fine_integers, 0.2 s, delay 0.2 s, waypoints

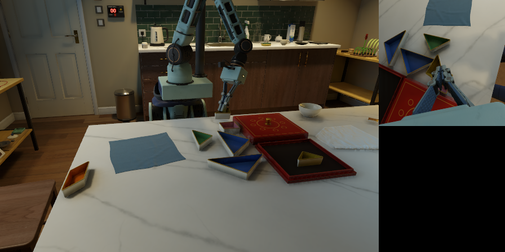R 361 133 111, 33 -40 -85, -83 -55 -7, 2. Base. Camera 1358 -216 477, -90 18 -40, 20 98 0
36085,13340,11109,24989,-13682,7421,158,0,0,0

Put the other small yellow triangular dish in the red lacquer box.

40224,14975,11110,26426,-11781,7771,97,16,-62,-2
